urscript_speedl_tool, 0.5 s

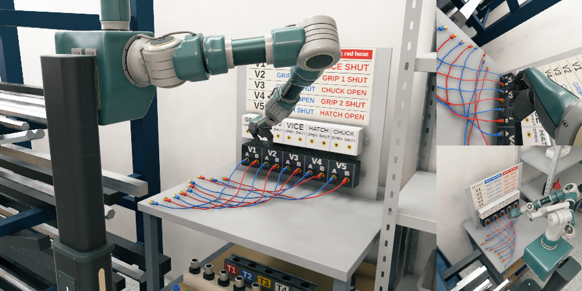R 152 351 1354, 22 88 42, -60 -22 77, 11, tips 17 28 106, 17 66 108, 7 43 74, -10 40 66, -22 39 60. Base. Camera 562, 0 26 97, 100 0 0

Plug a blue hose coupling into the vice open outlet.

speedl(in_tool([0.147, 0.148, -0.007, -0.03, 0.28, 0.63]), a=5)
rq_move(224)
set_thumb([0.000, 0.000, 0.000])
set_index([0.000, 0.000, 0.000])
set_middle([0.000, 0.000, 0.000])
set_ring([0.000, 0.000, 0.000])
set_little([0.000, 0.000, 0.000])
set_base([0.000, 0.000, 0.000])
